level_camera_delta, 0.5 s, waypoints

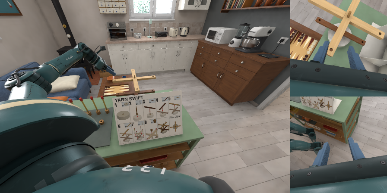R 599 276 81, -54 68 50, 69 0 73, 48. L -228 306 635, 58 76 29, 44 0 -90, 48. Base. Head 34 40. Camera 622, 0 64 77, 100 0 0

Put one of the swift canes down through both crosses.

R500500501 L500501501500500500500 B579428626 E500500
